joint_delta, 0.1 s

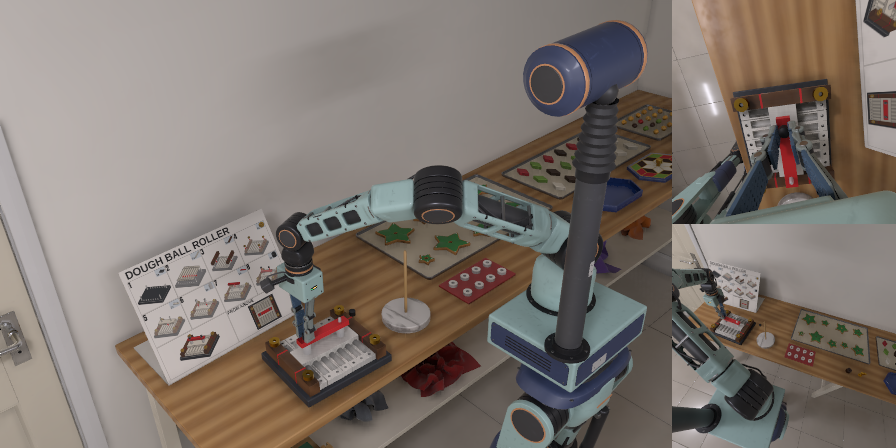R joints -74 55 -44 81 41 60 108, 428 428 125, 1 1 -100, 100 6 1, 16. Torso joints 448. Base. Camera -659 1147 1210, 68 -52 -52, -64 -77 -6

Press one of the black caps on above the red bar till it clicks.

R499500500501497501502491 B500500500
